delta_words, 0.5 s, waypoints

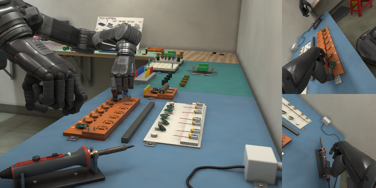R -145 174 510, 0 100 0, 97 0 -23, 15, tips 17 26 107, 18 68 108, 6 43 74, -10 40 66, -22 39 60. L -69 263 977, 0 100 0, 11 0 99, 17, tips 17 -25 107, 17 -69 108, 6 -44 73, -10 -40 65, -22 -39 59. Base. Camera 1066, 1 25 97, 100 -3 0

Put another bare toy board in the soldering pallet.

R right 0 open 1t500500500i500500500m500500500r500500500l501500499 L right 97 up 14 near 26 ccw 45 open 1t499501500i500498500m500500500r500500501l501500500 B500500500
